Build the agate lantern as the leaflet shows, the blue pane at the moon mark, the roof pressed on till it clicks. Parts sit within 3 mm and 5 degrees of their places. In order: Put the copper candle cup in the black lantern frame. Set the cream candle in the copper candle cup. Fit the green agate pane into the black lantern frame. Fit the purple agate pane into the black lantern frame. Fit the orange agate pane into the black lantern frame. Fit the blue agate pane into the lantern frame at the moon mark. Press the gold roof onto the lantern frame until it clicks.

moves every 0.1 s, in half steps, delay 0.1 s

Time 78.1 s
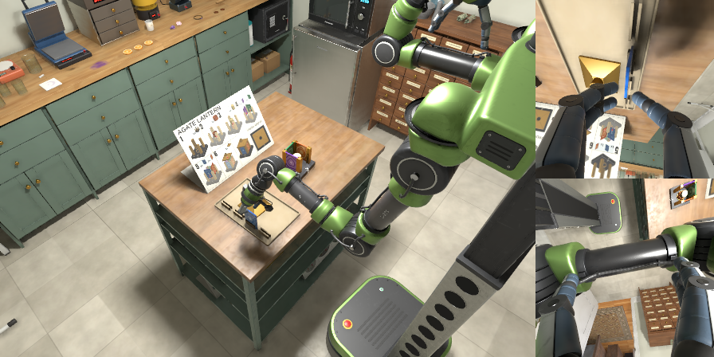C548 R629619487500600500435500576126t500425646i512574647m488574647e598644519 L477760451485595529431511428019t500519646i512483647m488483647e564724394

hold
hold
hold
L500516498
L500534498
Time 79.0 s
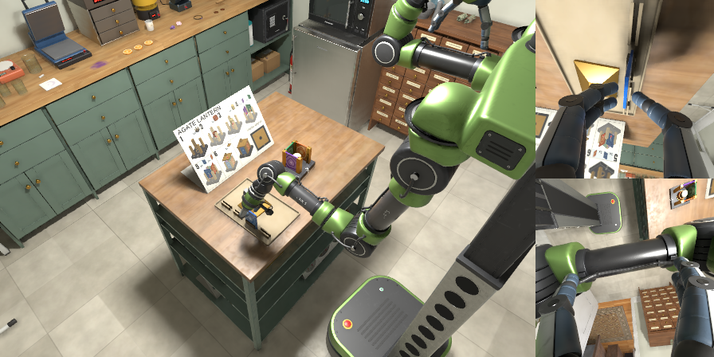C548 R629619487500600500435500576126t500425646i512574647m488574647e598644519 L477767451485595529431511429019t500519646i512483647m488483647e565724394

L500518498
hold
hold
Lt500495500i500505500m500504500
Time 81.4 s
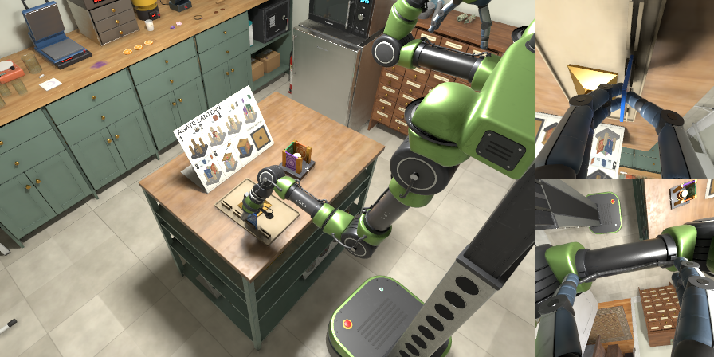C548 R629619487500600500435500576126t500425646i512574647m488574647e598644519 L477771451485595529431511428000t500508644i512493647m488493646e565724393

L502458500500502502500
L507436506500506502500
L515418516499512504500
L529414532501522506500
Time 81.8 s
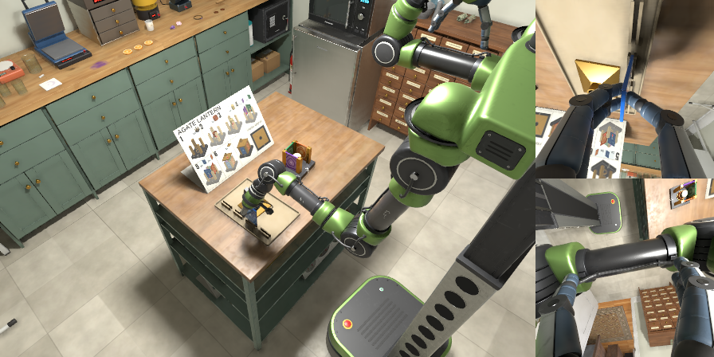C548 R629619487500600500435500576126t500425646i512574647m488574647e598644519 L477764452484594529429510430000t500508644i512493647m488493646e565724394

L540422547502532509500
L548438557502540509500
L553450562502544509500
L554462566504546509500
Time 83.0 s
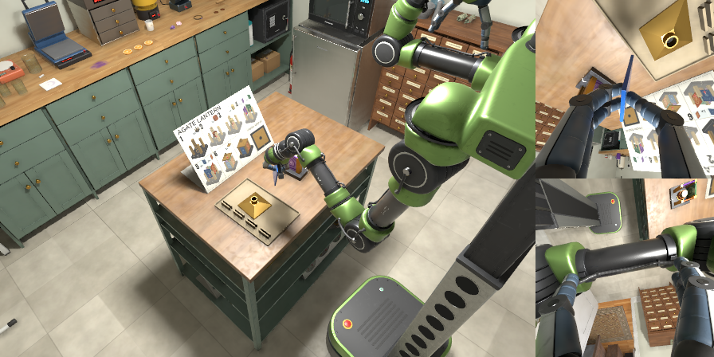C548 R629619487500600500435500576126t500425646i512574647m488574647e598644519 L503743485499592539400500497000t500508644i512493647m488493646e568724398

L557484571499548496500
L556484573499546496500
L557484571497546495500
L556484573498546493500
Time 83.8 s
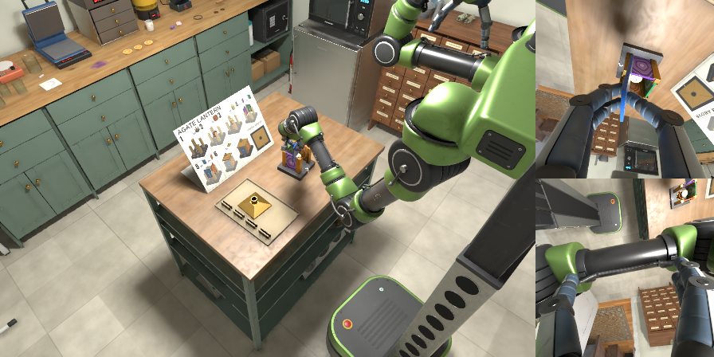C548 R629619487500600500435500576126t500425646i512574647m488574647e598644519 L524739511525592529414507550000t500508644i512493647m488493646e563719413

L554506566499526496500
L538514546501516496500
L521516524
L509510506
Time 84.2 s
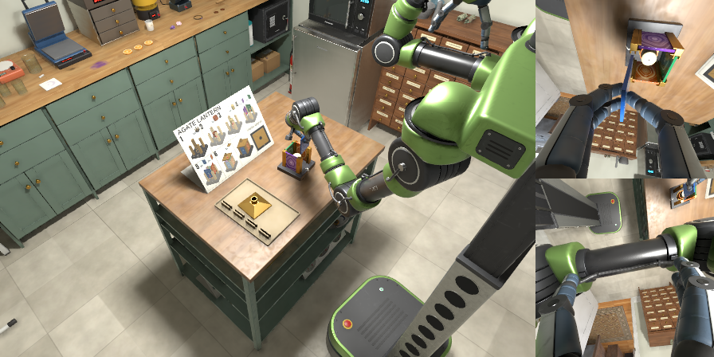C548 R629619487500600500435500576126t500425646i512574647m488574647e598644519 L532740522532592524423510563000t500508644i512493647m488493646e562715422

hold
hold
hold
hold
L499508498498500500500
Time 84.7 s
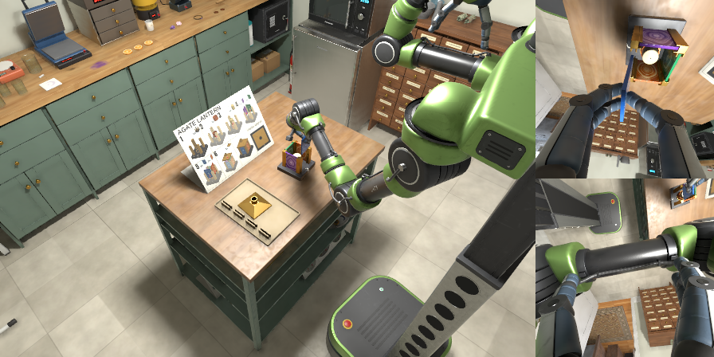C548 R629619487500600500435500576126t500425646i512574647m488574647e598644519 L533741522532592524423510563000t500508644i512493647m488493646e562715422

L499516498495498497500
L499518498
L499516498
L497512495
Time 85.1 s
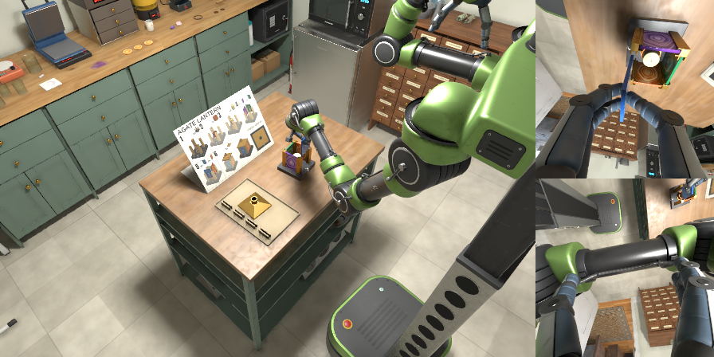C548 R629619487500600500435500576126t500425646i512574647m488574647e598644519 L532743522533592523423513562000t500508644i512493647m488493646e562714423

L498512493
L499510496500500502500t500474485m500523486
L502512499497500503500
L504514501495500505500
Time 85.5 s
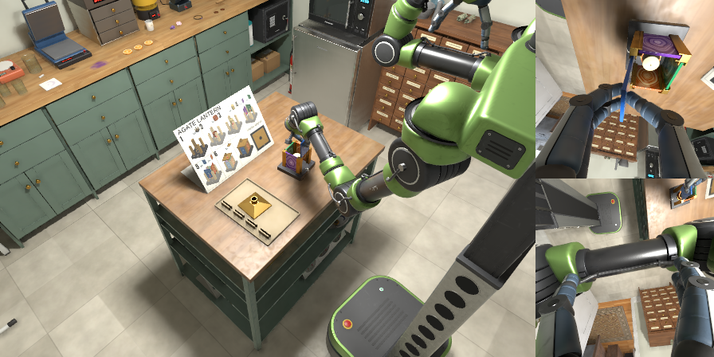C548 R629619487500600500435500576126t500425646i512574647m488574647e598644519 L532746522533592522423513562000t500508645i512493647m488493646e562715422

L505518503493500504500
L507526504492500506500
L507534506490500506500
L505548503
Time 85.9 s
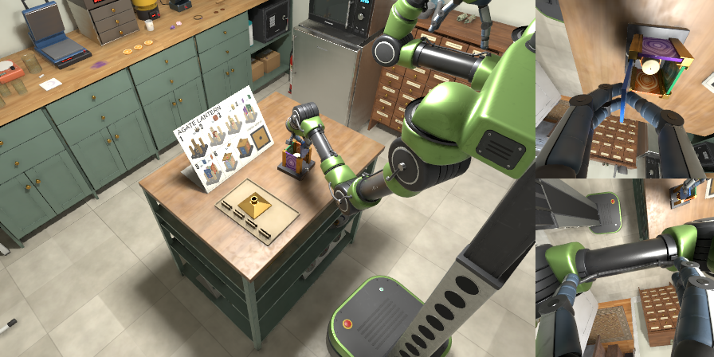C548 R629619487500600500435500576126t500425646i512574647m488574647e598644519 L532749522531593519422513562000t500508645i512493647m488493646e562714423

L502556500497500503500
L503564497
L501562496
L501554496
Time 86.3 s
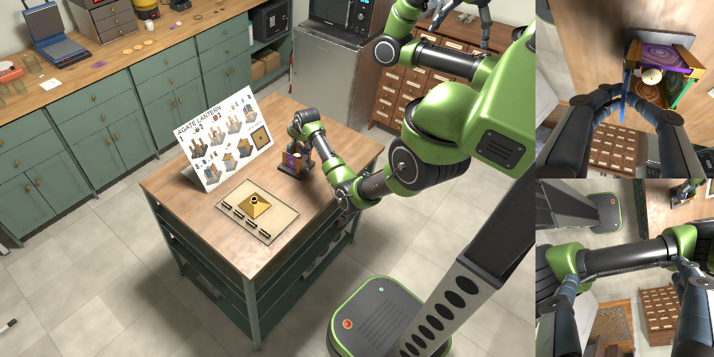C548 R629619487500600500435500576126t500425646i512574647m488574647e598644519 L533758523529595516422513561000t500508645i512493647m488493646e563714424

L501542496
L500526498
L500514498
hold
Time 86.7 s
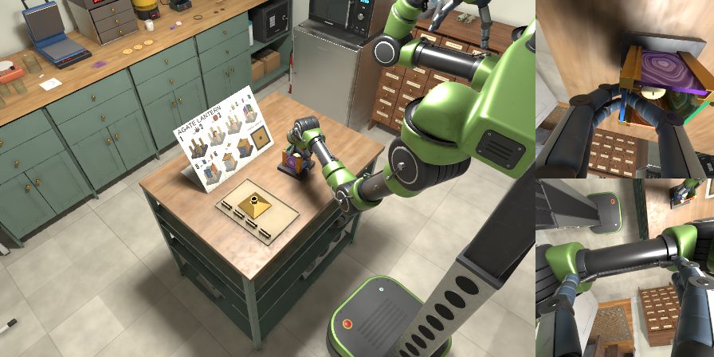C548 R629619487500600500435500576126t500425646i512574647m488574647e598644519 L533767523528595516422513561000t500508645i512493647m488493646e563715423

hold
hold
hold
L500502498t500480490i500519491m500518491
Lt500493497i500507497m500506497
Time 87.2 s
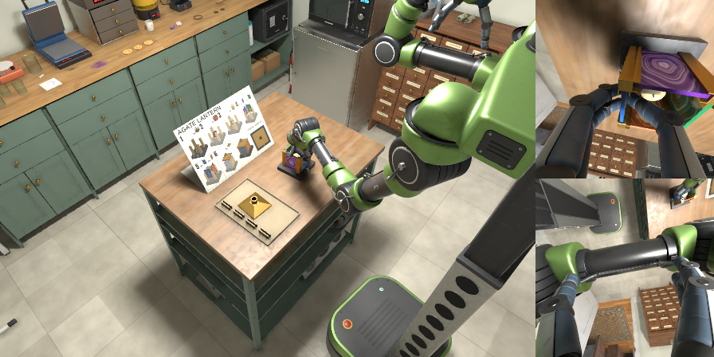C548 R629619487500600500435500576126t500425646i512574647m488574647e598644519 L533767523528595516422513561000t500508645i512493647m488493646e563715423

Lt500501500i500499500m500499500
Lt500502500i500498500m500498500
Lt500503500i500497500m500497500
L501500496t500504500i500496500m500496500
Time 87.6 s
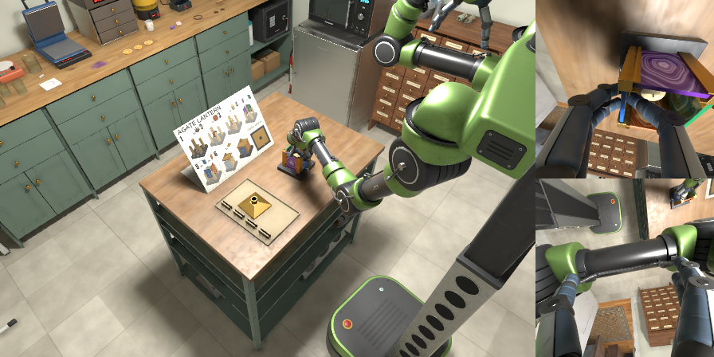C548 R629619487500600500435500576126t500425646i512574647m488574647e598644519 L533767523528595516422513561003t500510645i512491647m488491646e563715423

Lt500506500i500493500m500495500
Lt500504500
Li500497499
hold
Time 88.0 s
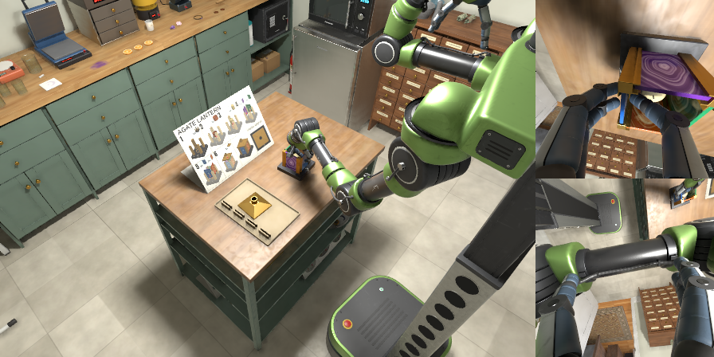C548 R629619487500600500435500576126t500425646i512574647m488574647e598644519 L533768523528595516422513561013t500516645i512485647m488486646e563715423

hold
L500494498m500499500
L500484498t500505500i500495500m500494500
L500456498t500514500i500486500m500486500
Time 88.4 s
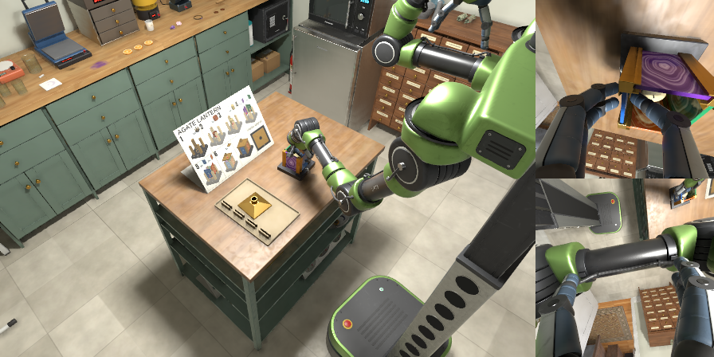C548 R629619487500600500435500576126t500425646i512574647m488574647e598644519 L533767523528595516422513561015t500516645i512485646m488485646e563715423

L499432496
L490420489502498500500
L479426476505492503500
L461444458509486506500
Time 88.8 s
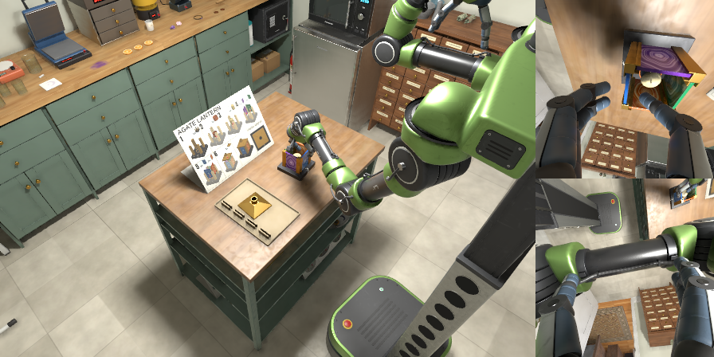C548 R629619487500600500435500576126t500425646i512574647m488574647e598644519 L532757522528595517422512561041t500530645i512472646m488472646e563715423

L442462441514480510500
L427482427516474510500
L415498418518470511500
L412514413516468510500
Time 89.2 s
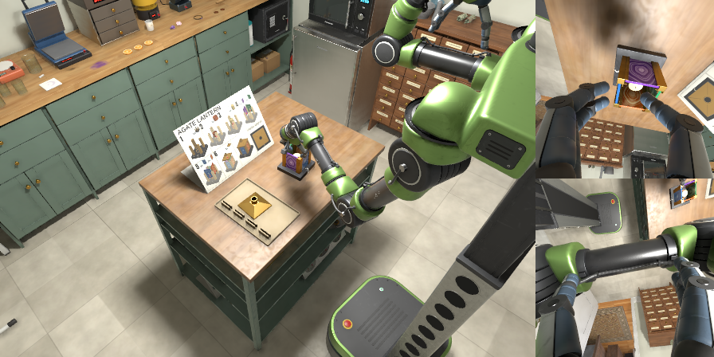C548 R629619487500600500435500576126t500425646i512574647m488574647e598644519 L521751513520594528414503551042t500530645i512471646m488471646e564718415

L410524412512468509500
L410530412507468506500
L410532414503468503500
L411534417500468500500
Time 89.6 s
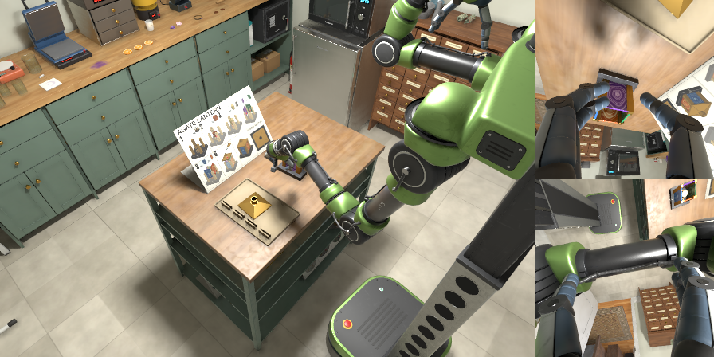C548 R629619487500600500435500576126t500425646i512574647m488574647e598644519 L505755498510592537406496534042t500530645i512471646m488471646e565722403

L411534417497468497500
L411536417492466492500
L415538418490468489500
L425544428492474490500
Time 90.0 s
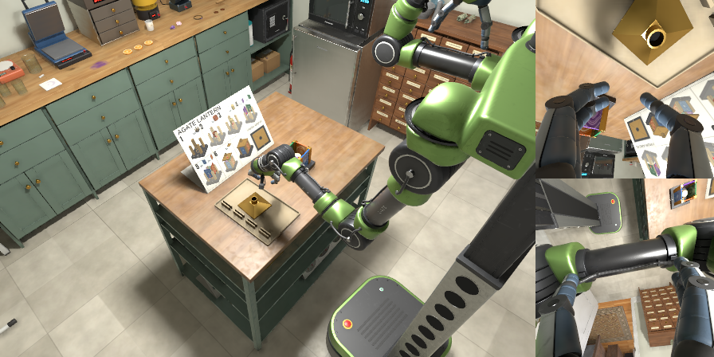C548 R629619487500600500435500576126t500425646i512574647m488574647e598644519 L489761484506593537401500515042t500530645i512471646m488471646e564723399

L438546442494482492500
L460538462
L480528479
L494514490
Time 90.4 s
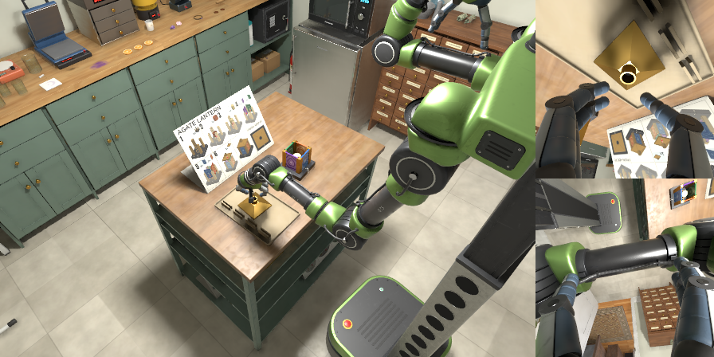C548 R628619487500600500435500576126t500425646i512574647m488574647e598644519 L479769475507594534400505505042t500530645i512471646m488471646e559722399

hold
hold
hold
L502512500500498500500
L502526500
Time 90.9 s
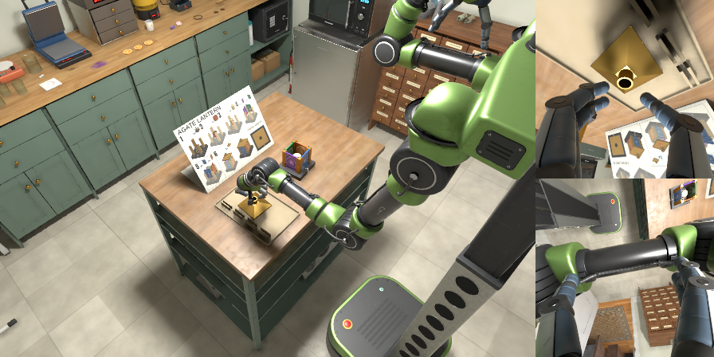C548 R629619487500600500435500576126t500425646i512574647m488574647e598644519 L479770474506594534400505505042t500530645i512471646m488471646e559722399

L502538499
L502540499
L500534498
L500526498
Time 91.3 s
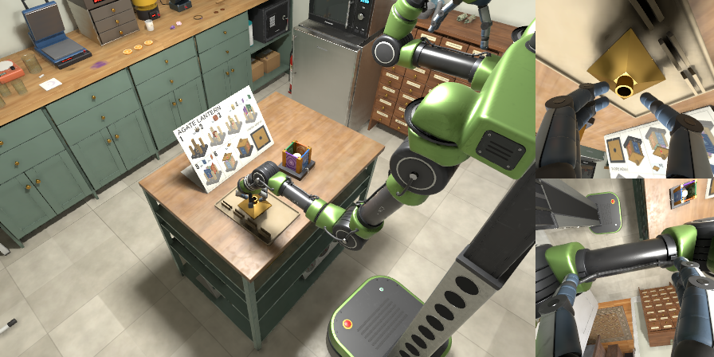C548 R629619487500600500435500576126t500425646i512574647m488574647e598644519 L479775474506594534400505504042t500530645i512471646m488471646e559722399

hold
hold
L502500499
Lt500497500i500503500m500504500
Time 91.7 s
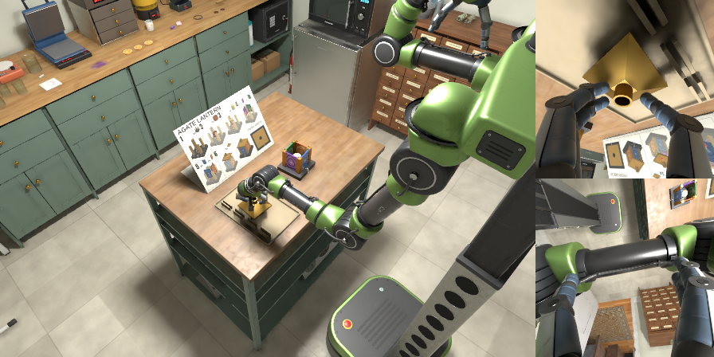C548 R629619487500600500435500576126t500425646i512574647m488574647e598644519 L479779474506594534400505504042t500530645i512471646m488471646e559722399

Lt500496500i500504500
Lm500504500
Lt500496500i500504500m500504500
Lt500496500i500504500m500504500
Lt500496500i500504500m500504500
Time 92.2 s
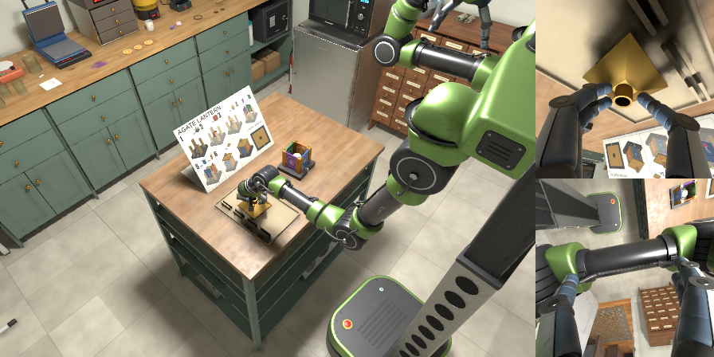C548 R629619487500600500435500576126t500425646i512574647m488574647e598644519 L479779474506594534400505504033t500525645i512476646m488476646e559722399

Lt500496500i500504500m500504500
Lt500496500i500504500m500504500
Lt500496500i500504500m500504500
Lt500496500i500504500m500504500
Lt500496500i500504500m500499500
Lt500501500i500501500m500499500
Lt500490496i500507497m500509497
Lt500480491i500515494m500517494
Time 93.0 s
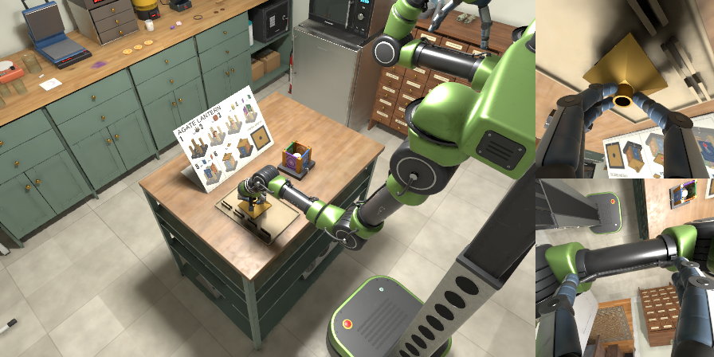C548 R629619487500600500435500576126t500425646i512574647m488574647e598644519 L479779474506594534400505504021t500519645i512482647m488480647e559722399

Lt500479491i500516494m500517494
hold
Lt500482492m500516494
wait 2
L502492499
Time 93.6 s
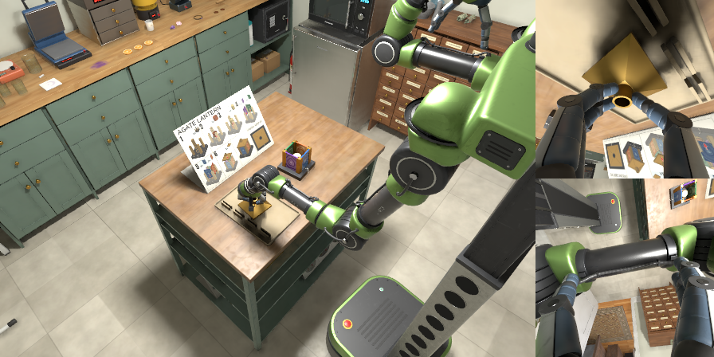C548 R629619487500600500435500576126t500425646i512574647m488574647e598644519 L479779474506594534400505504017t500517644i512483646m488482646e559722399

L502482500
L504456501
L509430506501498502500
L520408519503496505500
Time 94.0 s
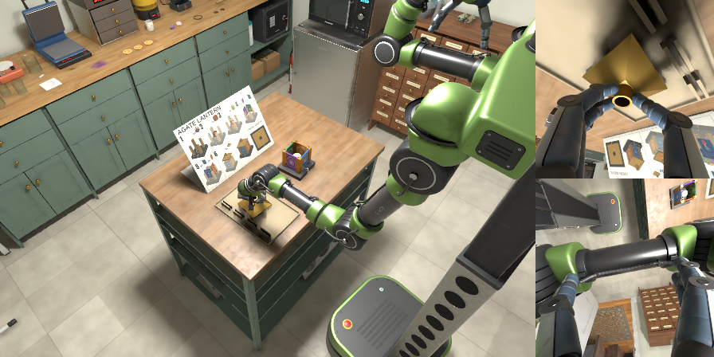C548 R629619487500600500435500576126t500425646i512574647m488574647e598644519 L479777474506594534400505504017t500517644i512483646m488482646e559722399

L533398533506496508500t500481491i500516494m500518493
L547402551507494506500t500478489i500518492m500520492
L558412565507494506500t500476488i500520492m500522491
L568426578507494504500t500475487i500521491m500523490
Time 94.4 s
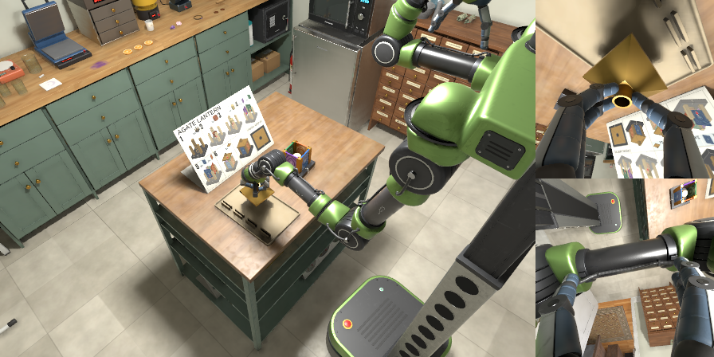C548 R629619487500600500435500576126t500425646i512574647m488574647e598644519 L483761479502593537400501501016t500516644i512484646m488482646e561722399

L574438584506494501500
L577450589504492499500
L579458591500492498500
L580464593499494496500
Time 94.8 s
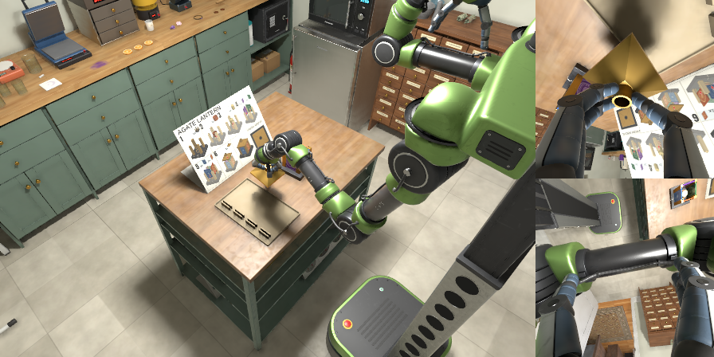C548 R629619487500600500435500576126t500425646i512574647m488574647e598644519 L495749494499592540400500497016t500516644i512484646m488482646e563721405

L580468593495494495500
L580472595494494492500
L580474595490492491500
L580484593488494491500
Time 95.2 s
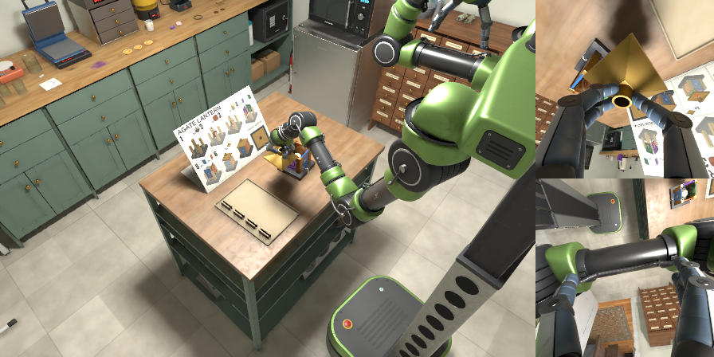C548 R629619487500600500435500576126t500425646i512574647m488574647e598644519 L509744510499593538400502493016t500516644i512484646m488482646e563718416

L577496589487494493500
L561514570491496496500
L544526548495496497500
L525528525
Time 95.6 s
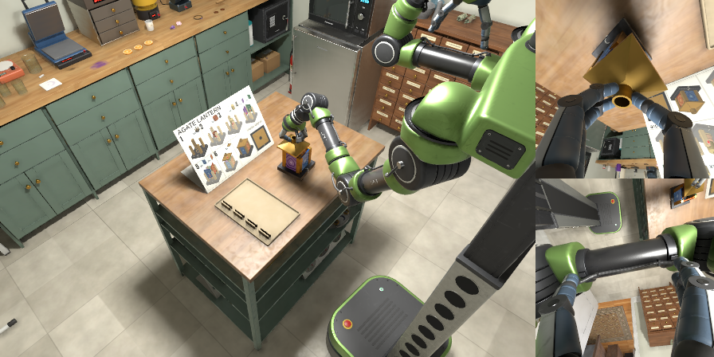C548 R629619487500600500435500576126t500425646i512574647m488574647e598644519 L522744526502595531401506489016t500516644i512484646m488482646e564711430

L512522511
L504514501500500500500
hold
hold
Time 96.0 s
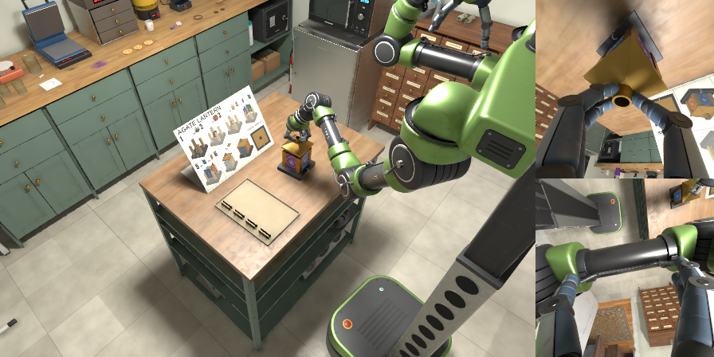C548 R629619487500600500435500576126t500425646i512574647m488574647e598644519 L525748529502595530401506488016t500516644i512484646m488482646e565709433

hold
hold
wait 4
L499500496
L499504496500496498500
